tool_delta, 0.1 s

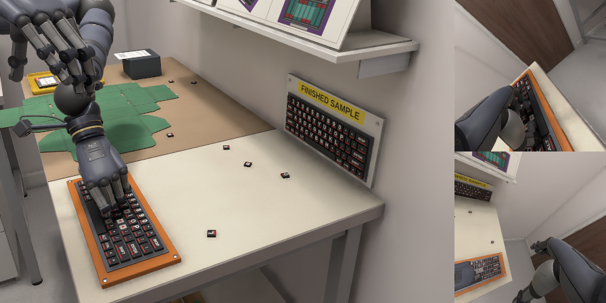R -221 171 516, 0 100 0, 95 0 -32, 96, tips 15 -12 123, 21 106 124, 4 106 125, -13 107 122, -28 104 102. L -227 471 637, 12 99 -2, -46 7 89, 14, tips 16 -27 105, 17 -68 107, 6 -43 74, -10 -40 66, -22 -39 59. Base. Camera 485, 0 47 88, 100 0 0

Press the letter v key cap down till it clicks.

R500502501500500500500 L498500497500500500502t502502504i500500500m500500500r500500500l500500500 B500500500
